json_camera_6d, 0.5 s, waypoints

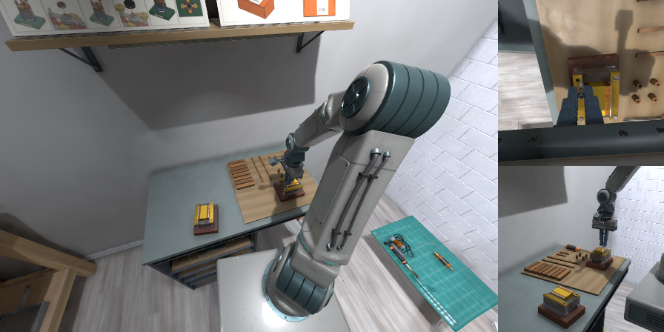R 176 68 756, 0 68 73, -30 -70 65, 8. Base. Camera 748, 0 -68 -73
{"arm": {"position": [0.176, 0.068, 0.756], "rotation": [-0.954, 0.220, -0.202, -0.298, -0.698, 0.651], "gripper": 0.008}, "base": [0.000, 0.000, 0.000]}

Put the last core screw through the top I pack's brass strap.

{"arm": {"position": [0.176, 0.074, 0.757], "rotation": [-0.955, 0.221, -0.199, -0.297, -0.701, 0.649], "gripper": 0.007}, "base": [0.000, 0.000, -0.001]}
